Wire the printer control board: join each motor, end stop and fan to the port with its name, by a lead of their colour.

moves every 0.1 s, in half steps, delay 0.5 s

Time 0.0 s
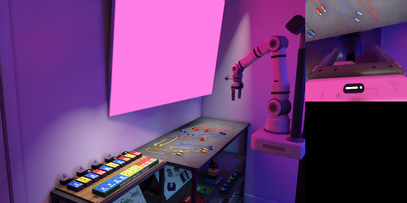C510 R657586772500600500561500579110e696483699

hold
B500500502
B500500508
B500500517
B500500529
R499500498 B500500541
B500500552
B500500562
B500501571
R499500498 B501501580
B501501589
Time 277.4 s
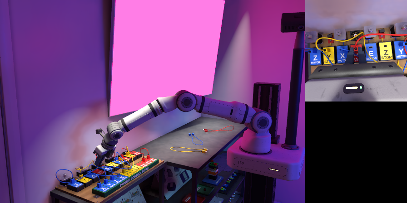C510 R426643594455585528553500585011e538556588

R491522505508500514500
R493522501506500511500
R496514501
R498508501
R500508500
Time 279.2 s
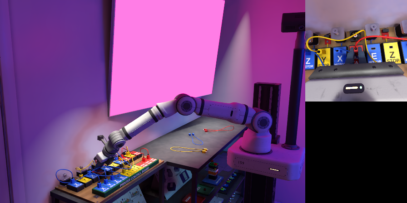C510 R425650595449580531553501585011e537560587

R500500500
R500498500
hold
hold
R502498499502500499514
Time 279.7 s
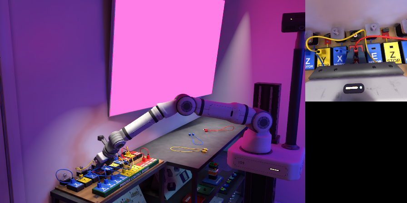C510 R425650595448580531553501585011e537561587

hold
hold
hold
hold
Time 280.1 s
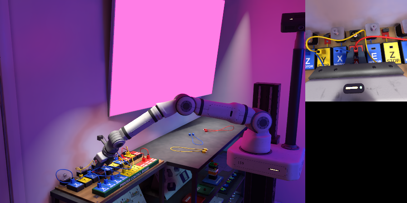C510 R425650595449581531553500585011e537560587

hold
hold
hold
hold
hold
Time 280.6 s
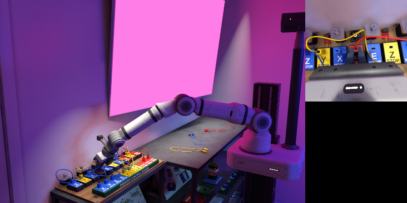C510 R425650595450581531553500585011e537560587

R512478493
R526452487
R540424489504496499500
R551416503509492495497
R555420530517486492500
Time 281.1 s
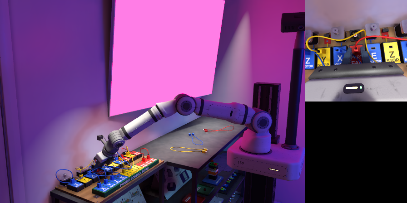C510 R425649594450581532553500585025e537560586

R556428558524480488500
R556436573527476489500
R556442576528476488500
R558448579527478486500
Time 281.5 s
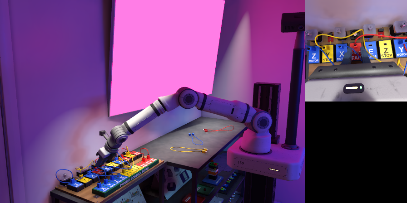C510 R430640593450580532552498586025e541549586

R559452581527478486500
R563458583528480483500
R566464586528480483500
R564472587526480482500
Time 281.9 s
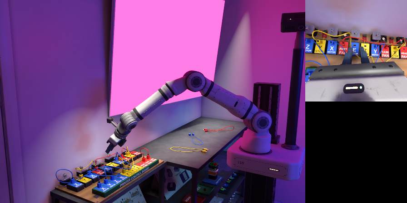C510 R442625603450578537539482590022e550529590

R566478588525480480500
R568484589525482480500
R568490589523484481500
R568496589522484480500
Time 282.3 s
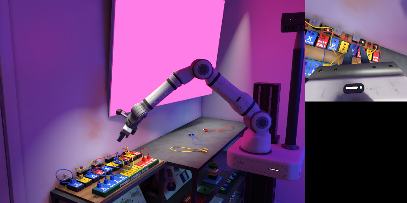C510 R455614620451575544520460589022e560516596

R567498590521486478500
R568500589520486477500
R568500589520486477500
R570500590518486478500
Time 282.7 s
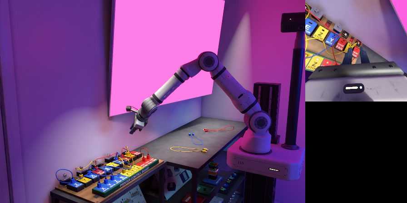C510 R471609641455572552498441581022e570506605

R567498590518488478500
R568500589517488479500
R568500589517488479500
R568498589517490479500
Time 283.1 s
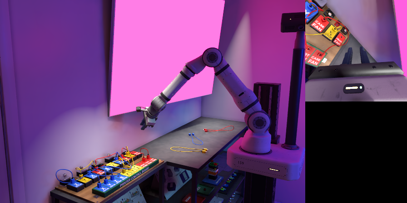C510 R484608658459571557481432571022e575503611

R568500589515490478500
R568500589515490478500
R568500589514490479500
R568498589513490477500
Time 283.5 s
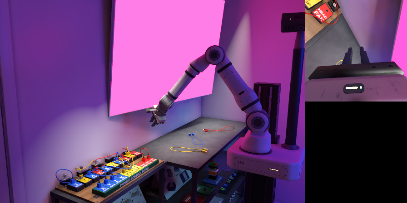C510 R499609677465570562462428559022e581500618

R568498589513490477500
R568500589513492477500
R568500589513492477500
R568502589513490477500
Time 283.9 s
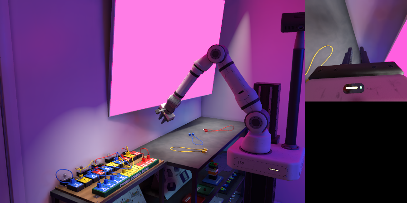C510 R514609696470568567446430547022e586499626

R568504589513490477500
R567508587511490476500
R566514586510488474500
R566524586509488473500
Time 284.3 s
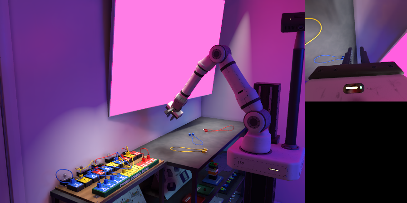C510 R529608715476566571432437536022e591499634

R565532584509488473500
R562540581508486471500
R560548578505484471500
R557558572503484472500
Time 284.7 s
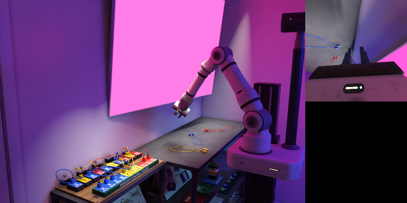C510 R544610734482564575419447525022e595502644

R554566567503482472500
R548572564502482473500
R546576561502482473500
R542582556501484476500
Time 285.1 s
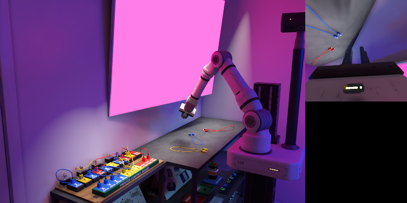C510 R558616752487563577408464514022e598508656

R537584547501486479500
R524572530500490487500
R510554513501496494500
R501528502
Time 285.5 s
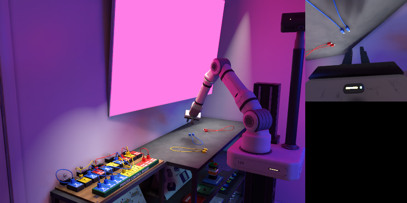C510 R570630767490564576401485500022e600520670

R499510498
hold
hold
hold
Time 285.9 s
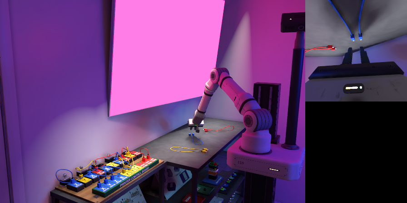C510 R578648777492565575401499490022e602534682

hold
hold
R499498498
hold
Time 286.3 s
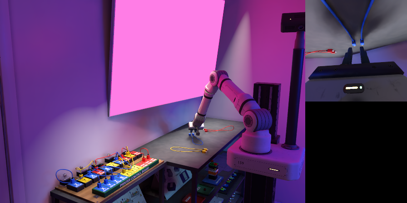C510 R578652778492565576401500490022e601537683

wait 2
R510498515494496499505
R517498528489494499500
R514498524
R505502509
R500516503
R502528506497498500500
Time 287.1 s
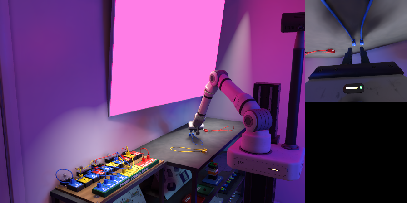C510 R578651778492565576401500490022e601537683

R502530506
R501522502500500500500
R502512499
hold
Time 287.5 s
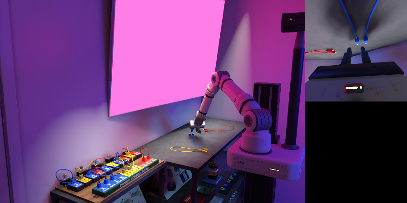C510 R581652782491569572401500487027e604538685

R500500500
hold
R500498500500500500473
R500500500
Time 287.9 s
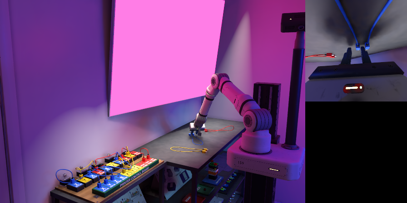C510 R581657783490570571401500486027e604542687

R500500500
hold
hold
hold
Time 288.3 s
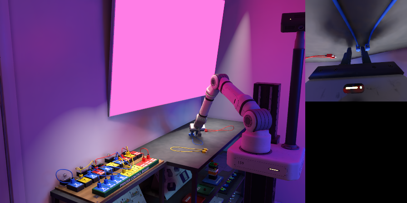C510 R581658783490569571401500486027e604543687

hold
hold
R500472500
R500442500501502502500
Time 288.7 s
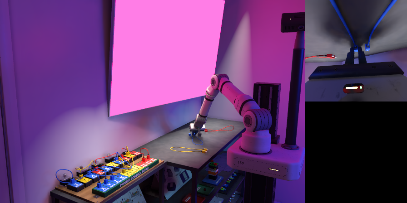C510 R581658783490569571401500486011e604543687

R503416500503508507500
R504406502504516515500
R505408503506522521500
R507416502509526524500
R505420503510526525500
R505420503510526525500
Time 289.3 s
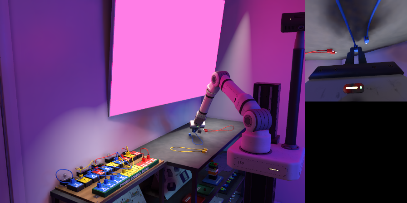C510 R581650783490569572401499488011e605538685

R505420503510526525500
R505422503510524525500
R505422503511524527500
R507422505511524527500
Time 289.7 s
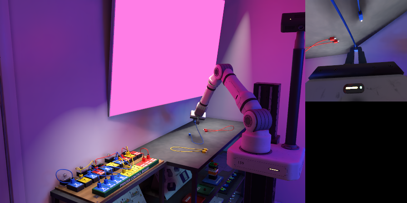C510 R582630783493563577401483504011e607526678

R508422504511522527500
R508424504511522527500
R511426507512522528500
R512428508512522528500
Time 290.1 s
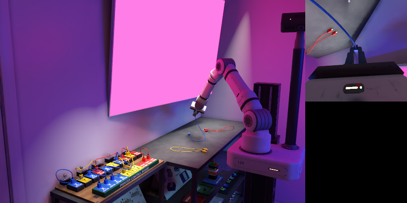C510 R583613784496556583409464520011e608518672

R515430509512522528500
R515432509512520528500
R516432510512520528500
R520434512512520528500
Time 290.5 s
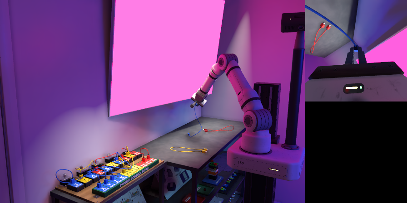C510 R585597785500548588423444531011e610511666

R523434513514520527500
R523436513514520527500
R524438514512520528500
R525440516512520528500
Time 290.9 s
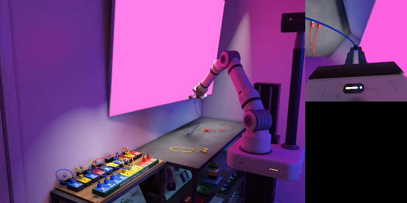C510 R588582787505540591442427535011e611507661

R528442519515520529500
R529444520515518529500
R532446521515518529500
R536446520515518529500
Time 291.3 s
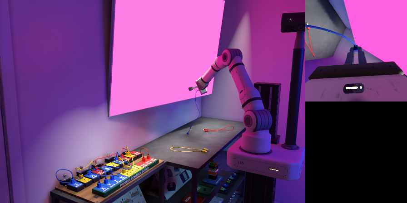C510 R593568790511533594464413534011e613504658

R535446521515518529500
R533450519514518527500
R528460516512514521500
R520472512510510515500
